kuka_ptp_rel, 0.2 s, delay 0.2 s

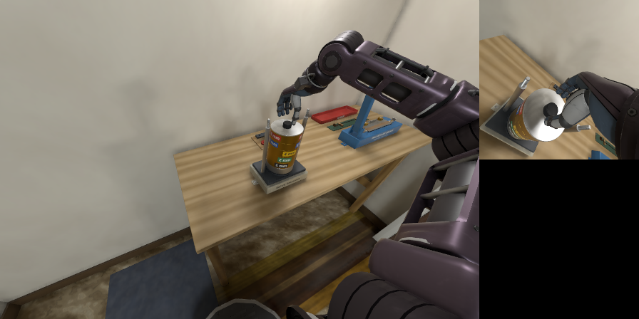R joints 129 69 -108 98 91 -73 25, 506 -341 263, 0 1 -100, 100 8 0, 49, tips 12 8 105, 17 70 106, 3 70 105, -11 66 102, -24 70 92. Torso joints 572. Base. Head -20 42. Camera 129 -51 501, 70 -24 -67, -34 -94 -2

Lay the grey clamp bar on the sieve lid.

PTP_REL {A1 -3.36, A2 -6.42, A3 -1.35, A4 -5.38, A5 -0.42, A6 3.89, A7 1.39}
GRIP(50.9)
SET_torso({t1 1.7})
